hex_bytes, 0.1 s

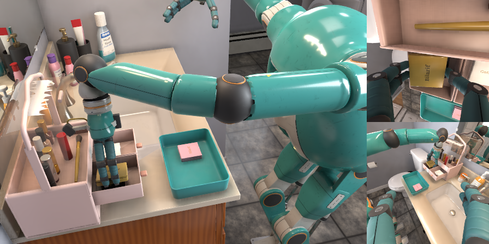R 7 329 964, -33 49 -81, -94 -9 33, 126, tips 0 -75 146, 12 74 147, -12 74 147. L -194 537 556, 7 95 -30, -20 31 93, 67, tips 0 41 145, 12 -43 147, -12 -43 147. Camera 642, -3 59 81, 100 5 0

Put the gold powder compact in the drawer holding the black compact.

8008008018008008000008008008008008008008008008007F57F98058008008006EE8008138018007E58008007E5800
